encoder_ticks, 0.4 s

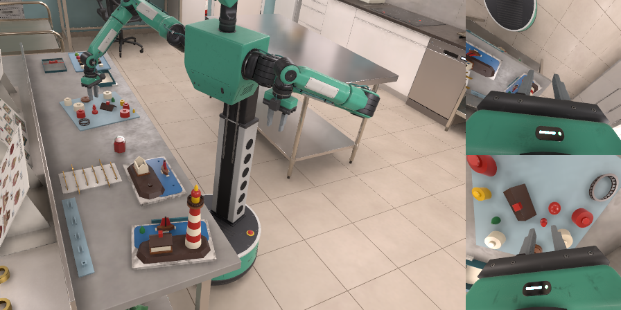R joints 34 104 -80 99 -81 45 -114, 288 -693 88, 0 1 -100, 96 27 1, 33. L joints 106 100 -78 134 -71 111 -143, 306 449 411, 0 -2 -100, 1 100 -2, 40. Torso joints 810. Base. Camera 1384 1017 1085, -68 -47 -56, -61 78 10
2438,3234,1142,3174,1123,2556,755,33,3251,3185,1159,3576,1240,3306,424,40,810,0,0,2048

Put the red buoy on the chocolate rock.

2430,3221,1134,3163,1116,2539,764,33,3251,3185,1159,3577,1240,3306,425,40,810,0,0,2048
